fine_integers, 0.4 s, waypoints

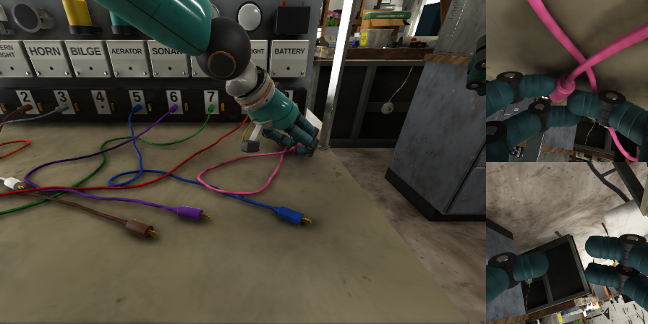R 502 -344 132, 67 0 -74, 27 93 25, 26, tips 0 -22 129, 12 21 131, -12 21 131. L 592 -109 9, 36 -57 -74, 73 66 -16, 0, tips 0 9 128, 12 -16 131, -12 3 127. Base. Head 0 29. Camera 191 0 193, 88 0 -48, 0 -100 0
50185,-34358,13214,4537,23705,1777,2588,0,-2214,12893,1152,2095,13070,-1151,2074,13061,59243,-10922,857,9308,23018,-5696,0,0,882,12817,1151,-1598,13119,-1151,291,12733,0,0,0,-12,4994

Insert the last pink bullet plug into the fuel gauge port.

50236,-34372,13237,4547,23646,1754,2574,0,-2208,12895,1151,2133,13061,-1151,2047,13049,59243,-10922,1257,9318,23022,-5685,0,0,-674,11711,1151,182,12131,-1151,996,12106,-3,-17,-1,-14,4992
